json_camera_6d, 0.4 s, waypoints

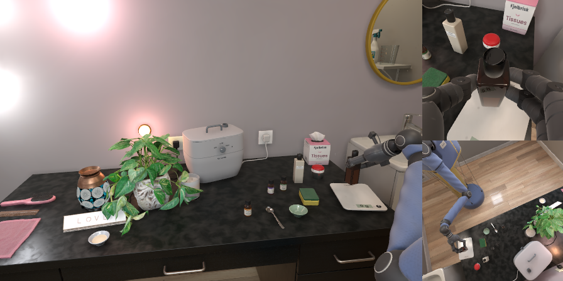R 611 98 1159, -20 37 91, 96 -13 26, 35, tips 0 -30 176, 15 28 178, -15 28 178. Camera 670, -4 -94 -33
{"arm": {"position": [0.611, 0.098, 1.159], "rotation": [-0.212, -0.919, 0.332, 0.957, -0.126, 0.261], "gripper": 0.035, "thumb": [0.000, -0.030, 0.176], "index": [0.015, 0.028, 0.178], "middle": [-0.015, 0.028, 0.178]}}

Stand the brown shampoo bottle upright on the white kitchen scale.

{"arm": {"position": [0.614, 0.103, 1.161], "rotation": [-0.207, -0.920, 0.333, 0.960, -0.126, 0.249], "gripper": 0.020, "thumb": [0.000, -0.009, 0.170], "index": [0.015, 0.011, 0.173], "middle": [-0.015, 0.012, 0.173]}}
